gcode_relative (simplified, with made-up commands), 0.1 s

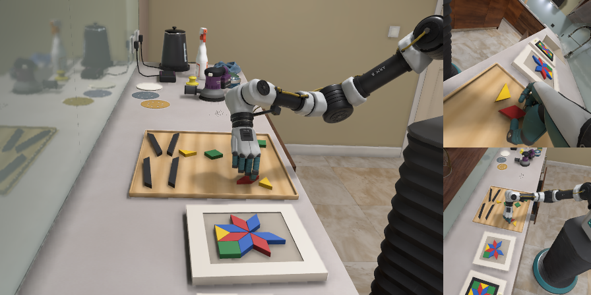R 455 -381 22, 0 0 -100, 41 91 1, 23, tips 16 21 107, 16 74 108, 6 43 74, -10 40 66, -22 39 60. Base. Camera 1147 436 548, -54 -75 -38, -82 57 6

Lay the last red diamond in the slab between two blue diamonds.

G91 G1 X0.6 Y-1.3 Z-3.9 A-0.4 B0.2 C0.0 S23.0
